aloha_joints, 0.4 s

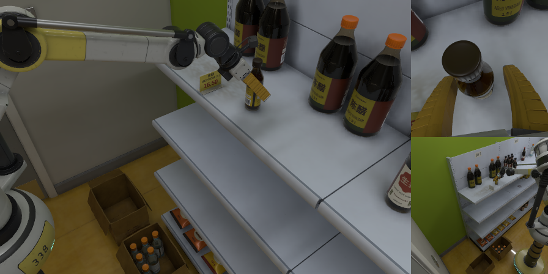R joints -37 41 107 0 51 0, 701 504 1332, 50 38 -78, 60 -80 0, 80. Torso joints 353. Camera 697 -390 1946, -13 72 -68, 98 18 0
[-0.644, 0.712, 1.862, 0.004, 0.892, -0.005, 0.72, 0.353]

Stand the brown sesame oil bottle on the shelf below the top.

[-0.643, 0.714, 1.863, 0.004, 0.892, -0.006, 0.09, 0.353]
